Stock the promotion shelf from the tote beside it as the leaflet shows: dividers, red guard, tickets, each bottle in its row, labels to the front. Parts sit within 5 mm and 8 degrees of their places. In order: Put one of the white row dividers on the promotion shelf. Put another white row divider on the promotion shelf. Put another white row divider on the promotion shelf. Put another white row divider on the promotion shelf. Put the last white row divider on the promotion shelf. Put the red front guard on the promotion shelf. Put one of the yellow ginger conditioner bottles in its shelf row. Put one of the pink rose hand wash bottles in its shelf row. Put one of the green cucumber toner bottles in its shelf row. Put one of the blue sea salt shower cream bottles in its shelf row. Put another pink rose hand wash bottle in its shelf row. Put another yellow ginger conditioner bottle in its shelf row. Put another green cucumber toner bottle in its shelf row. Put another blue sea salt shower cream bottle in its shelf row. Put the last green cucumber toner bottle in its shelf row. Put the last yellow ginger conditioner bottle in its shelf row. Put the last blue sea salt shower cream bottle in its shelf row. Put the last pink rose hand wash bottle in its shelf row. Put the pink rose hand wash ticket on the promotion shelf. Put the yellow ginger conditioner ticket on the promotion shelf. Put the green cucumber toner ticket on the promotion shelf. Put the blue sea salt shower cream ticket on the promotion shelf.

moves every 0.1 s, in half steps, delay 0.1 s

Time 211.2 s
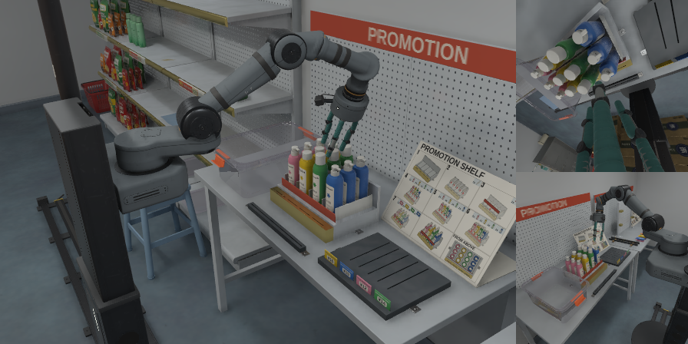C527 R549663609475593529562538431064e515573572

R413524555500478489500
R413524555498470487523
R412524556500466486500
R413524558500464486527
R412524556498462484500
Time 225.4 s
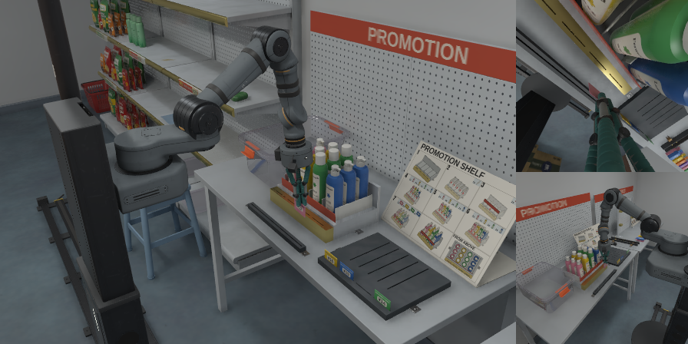C527 R526708605507600493586498550006e505579601

R450498597504500501500
R452496595504500501500
R452496598504500501500
R452498598504498501500
R459502594
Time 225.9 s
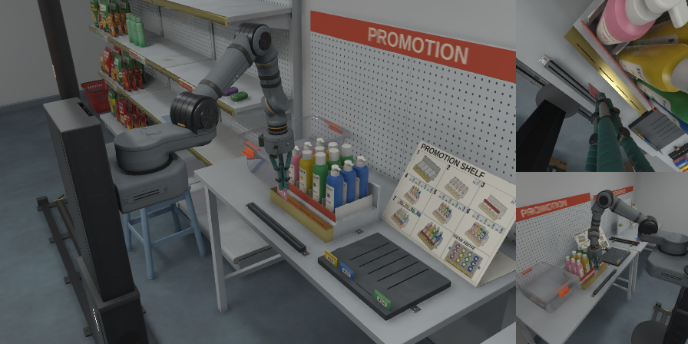C527 R513707632506600496586497550006e492580618

R487516577503500500500
R513528555
R524534532
R524528515503500500500
R513516507
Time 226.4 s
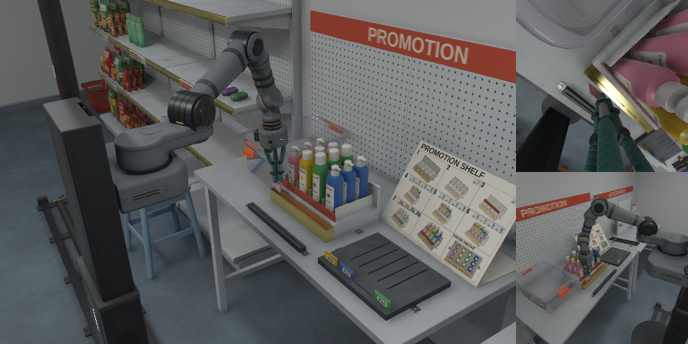C527 R513713648505600497586497550006e492589626

R504504501
hold
hold
hold
R504498501501500501500
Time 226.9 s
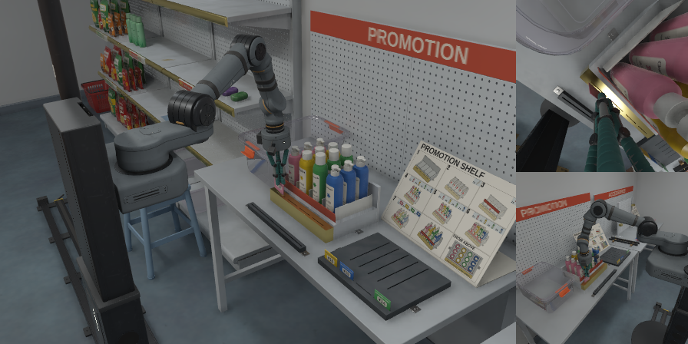C527 R514714648505600498586496550006e492590626

R509498503
R507502501501500501500
R503508500
R500510500
R500510500
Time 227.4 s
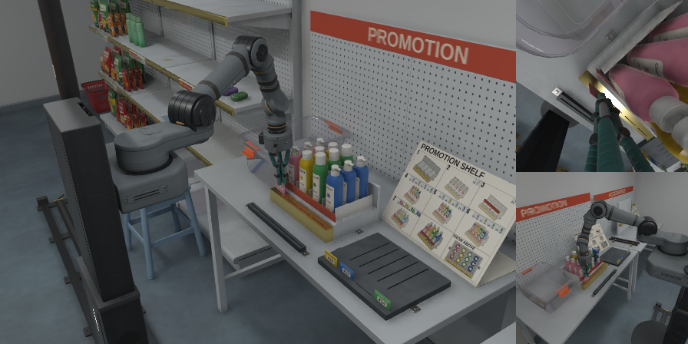C527 R515715648504600499586497550006e493591626

R499506499
hold
R497506497
R496506496
R493506493
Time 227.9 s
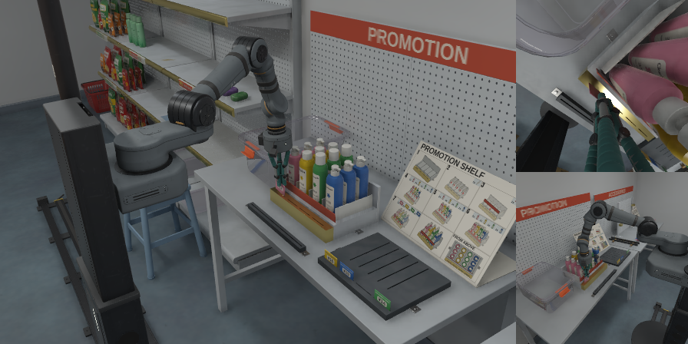C527 R515716648505600499586496550006e493591626

R493508493
R496508493
R500510494
R503512494
R507516493496500501500
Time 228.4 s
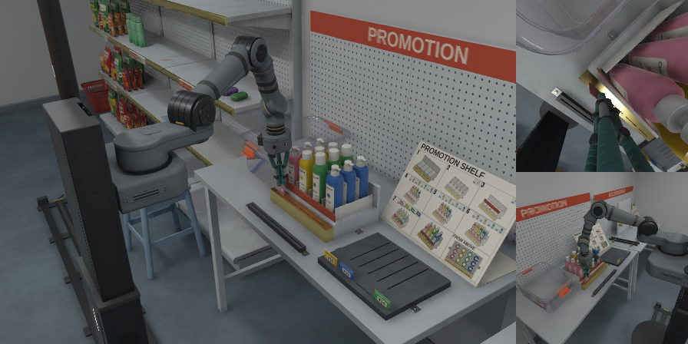C527 R514716648505600499586496551006e493591626

R506520494493500499500
R500502500501500501500
hold
R501502499
hold
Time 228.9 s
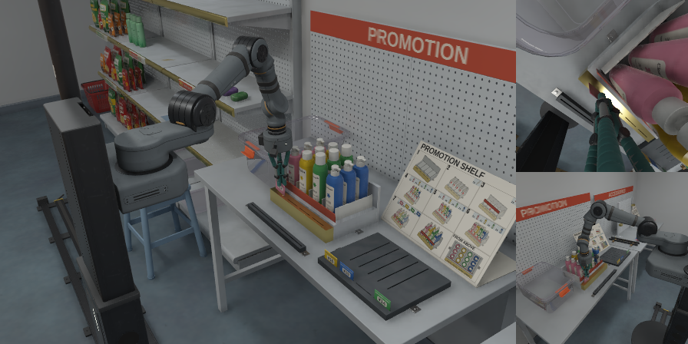C527 R515716648504600500586496551006e493591625

R500502500499500499500
hold
R500500500
R499494501500502500500
R497488503497502500500
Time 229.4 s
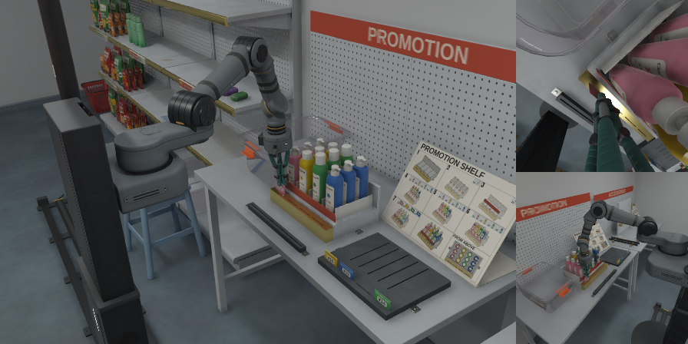C527 R515715648505600499586496550006e493590626

hold
hold
hold
hold
R500504497
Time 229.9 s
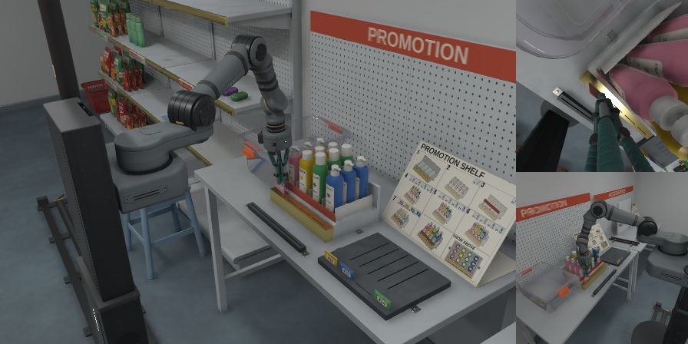C527 R515714649505600498587497550006e492590626

R500508497
R501510499
R503508500
R501506499
R499506499
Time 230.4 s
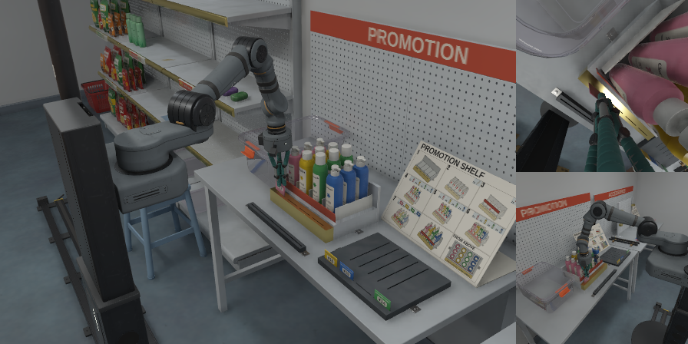C527 R515716648505600498587496550006e493591626

R497506497
R496506496
R494508494
R493508493
hold
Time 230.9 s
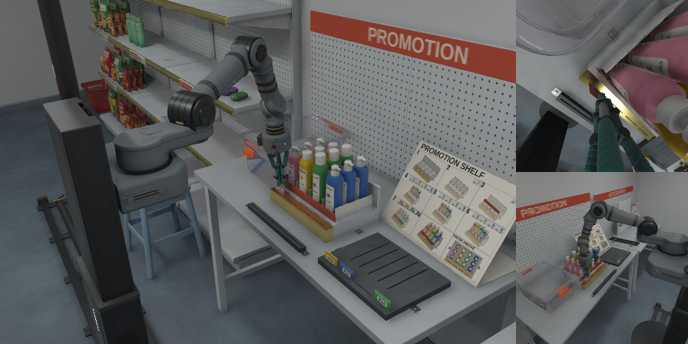C527 R514716648506600499586495550006e492591626

R500510494
R506510497
R507508496
R506506497496500499500
R503510500491500494500
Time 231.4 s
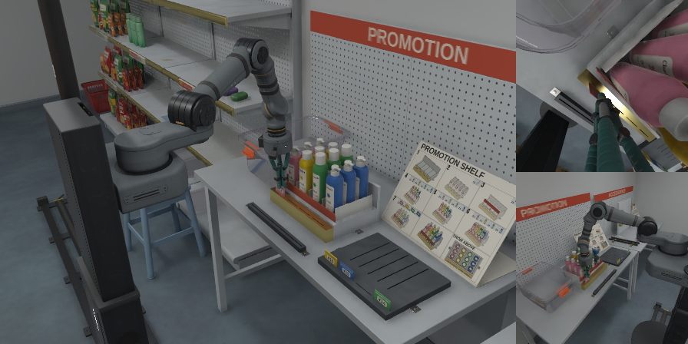C527 R515718647506600496586497550006e493593626

R499510504490500493500
R499510504490500493500
R499508504491500494500
R499508504494500494500
R499510504
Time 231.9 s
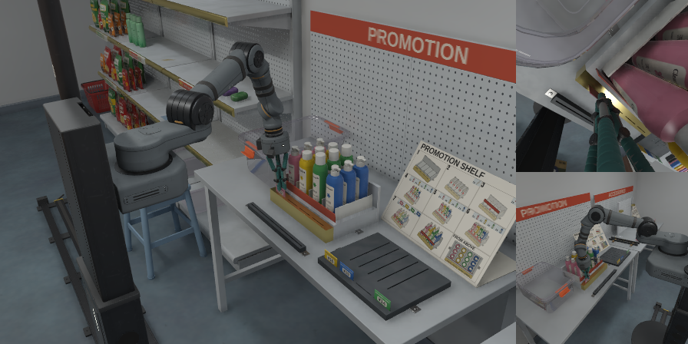C527 R515720648511599488586497550006e489597632

R500508503500500500500
R500508503500500500500
hold
hold
R501502501
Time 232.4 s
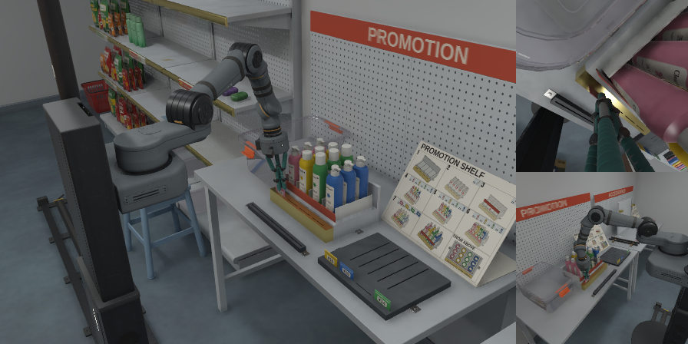C527 R515720648511599488586496550006e489597632

hold
hold
hold
R500500500
hold
hold
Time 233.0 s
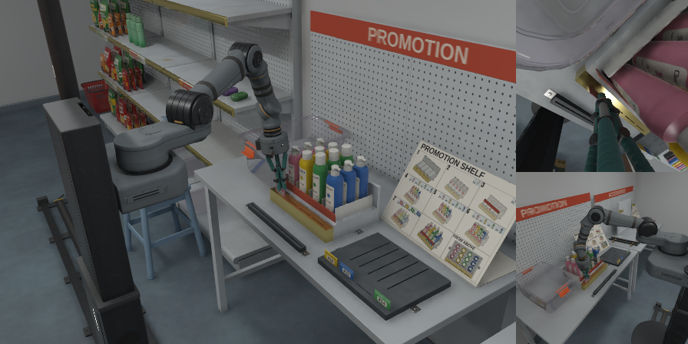C527 R515720648511599488586496550006e489597632

hold
R500500500500500500512
hold
hold
hold
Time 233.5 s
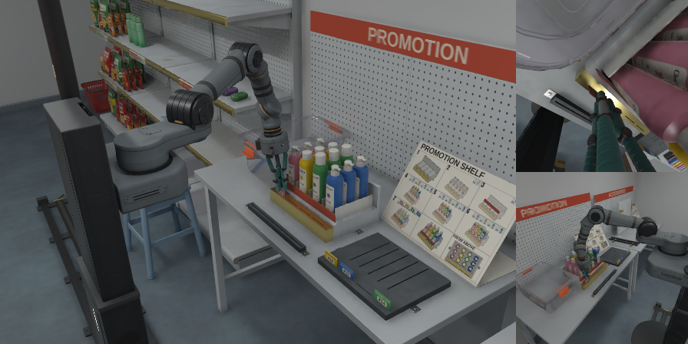C527 R515720648511599488586496550018e489597632

hold
R499490501
R499476501
R494462483
R488454455501500501503
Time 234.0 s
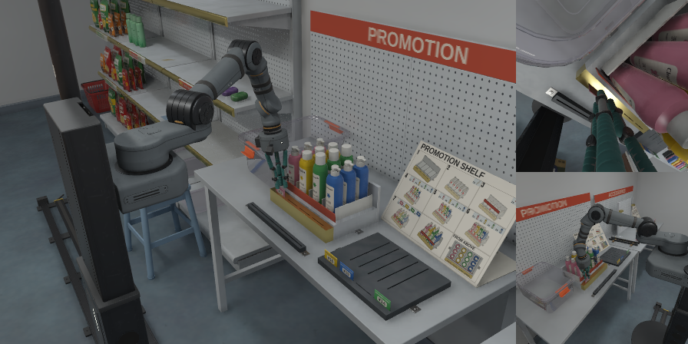C527 R514715647511599488586496550018e488592631

R499462426503500503500
R523478408504500504503
R541488398507500507500
R544490398509500508500
R543490399509500508500
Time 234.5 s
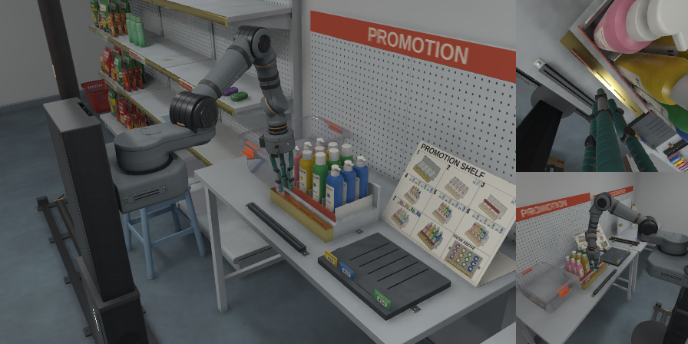C527 R520709623507600494586497550023e499580612

R543490399509500508503
R541490398509500508500
R543488399510500507500
R544488398510500507500
R541488398509498508500
